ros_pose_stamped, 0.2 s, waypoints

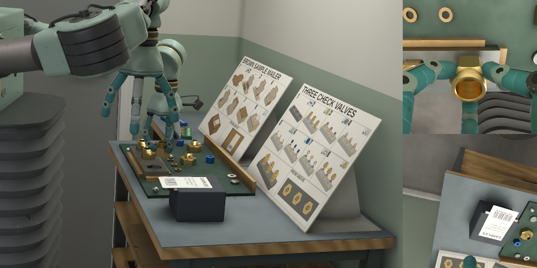R 403 -135 256, 0 0 -100, 0 100 0, 142, tips 0 -82 147, 71 41 147, -71 41 147. L 442 260 90, 0 0 -100, 71 -71 0, 29, tips 0 22 145, 20 -12 146, -20 -11 146. Base. Camera 502 -1451 572, 2 97 -25, 100 0 7
right_pose: {position: {x: 0.4032, y: -0.1350, z: 0.2563}, orientation: {x: -0.002, y: -1.000, z: 0.000, w: 0.002}}
right_gripper: {position: 0.1421}
right_thumb: {thumb_x: 0.0000, thumb_y: -0.0818, thumb_z: 0.1467}
right_index: {index_x: 0.0707, index_y: 0.0408, index_z: 0.1467}
right_middle: {middle_x: -0.0707, middle_y: 0.0408, middle_z: 0.1467}
left_pose: {position: {x: 0.4420, y: 0.2597, z: 0.0896}, orientation: {x: 0.924, y: 0.383, z: 0.002, w: 0.001}}
left_gripper: {position: 0.0293}
left_thumb: {thumb_x: 0.0000, thumb_y: 0.0220, thumb_z: 0.1454}
left_index: {index_x: 0.0195, index_y: -0.0119, index_z: 0.1465}
left_middle: {middle_x: -0.0202, middle_y: -0.0113, middle_z: 0.1461}
base: {forward: 0.0000, left: 0.0000, turn_left: 0.000}

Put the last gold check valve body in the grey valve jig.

right_pose: {position: {x: 0.4033, y: -0.1351, z: 0.2563}, orientation: {x: -0.002, y: -1.000, z: 0.000, w: 0.001}}
left_pose: {position: {x: 0.4229, y: 0.2509, z: 0.0739}, orientation: {x: 0.924, y: 0.383, z: -0.002, w: 0.001}}
left_gripper: {position: 0.0143}
left_thumb: {thumb_x: 0.0000, thumb_y: 0.0002, thumb_z: 0.1334}
left_index: {index_x: -0.0112, index_y: 0.0063, index_z: 0.1254}
left_middle: {middle_x: 0.0108, middle_y: 0.0058, middle_z: 0.1252}
base: {forward: -0.0002, left: -0.0001, turn_left: 0.000}
